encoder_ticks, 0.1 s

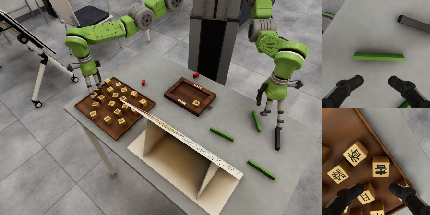R joints 38 6 61 34 136 126 -112, 468 -498 65, -1 1 -100, -86 -50 0, 126, tips 18 -103 129, 18 104 128, -18 24 147, -18 -25 147. L joints 11 -15 64 65 118 151 -59, 476 270 95, 0 0 -100, 97 24 0, 126, tips 18 104 128, 18 -104 128, -18 -25 147, -18 25 147. Torso joints 756. Base. Camera 1099 54 782, -60 -22 -77, -26 96 -6
2481,2111,2737,2435,3598,3476,770,126,18,-103,129,18,104,128,-18,24,147,-18,-25,147,2169,1877,2773,2789,3388,3762,1378,126,18,104,128,18,-104,128,-18,-25,147,-18,25,147,756,0,0,2048

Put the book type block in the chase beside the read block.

2494,2139,2713,2426,3604,3459,776,126,18,-103,129,18,107,126,-18,24,147,-18,-25,147,2169,1877,2773,2789,3388,3762,1378,126,18,104,128,18,-103,128,-18,-25,147,-18,25,147,756,0,0,2048
